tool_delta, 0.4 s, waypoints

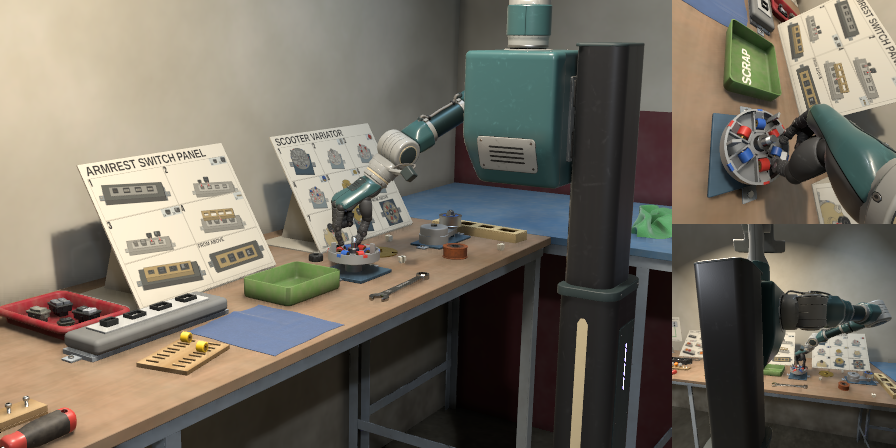R 30 445 1944, -7 99 11, -93 -3 -36, 12, tips 16 27 124, 15 64 126, 6 45 66, -10 42 59, -21 41 53. Base. Camera 515, 0 21 98, 100 0 0

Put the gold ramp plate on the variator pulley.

R483501463505516500499t499501500i500501500m500500502r500500502l500500503 B500500500
